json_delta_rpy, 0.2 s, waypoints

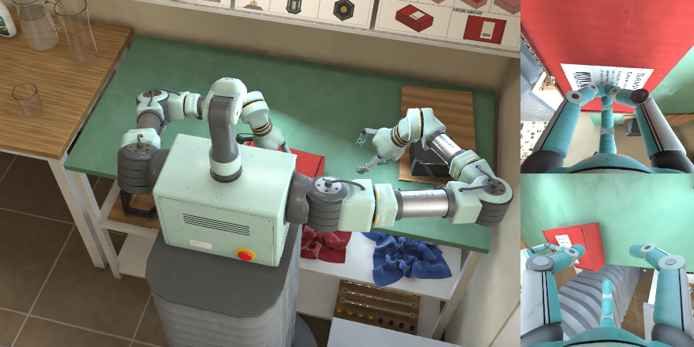R 408 -290 172, 14 49 -86, -67 -59 -44, 73, tips 0 -45 147, 39 22 146, -39 22 146. L 399 -41 87, 0 -34 -94, 87 46 -17, 0, tips 0 2 144, 3 -7 146, -6 -4 147. Base. Camera -760 -287 1553, 60 16 -79, 24 -97 -1

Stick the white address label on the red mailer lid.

{"right": {"position": {"x": 0.1, "y": 1.3, "z": -0.6}, "rotation": {"roll": -0.2, "pitch": 0.1, "yaw": 0.0}, "thumb": {"thumb_x": 0.0, "thumb_y": 0.5, "thumb_z": 0.0}, "index": {"index_x": -0.4, "index_y": 0.0, "index_z": -0.1}, "middle": {"middle_x": 0.1, "middle_y": -0.1, "middle_z": -0.1}}, "left": {"position": {"x": 0.5, "y": 1.7, "z": -2.6}, "rotation": {"roll": 0.2, "pitch": 0.2, "yaw": 0.1}, "grip": 0.33, "thumb": {"thumb_x": 0.0, "thumb_y": -25.9, "thumb_z": -20.9}, "index": {"index_x": -34.0, "index_y": 24.5, "index_z": -37.5}, "middle": {"middle_x": 39.0, "middle_y": 22.1, "middle_z": -41.0}}}
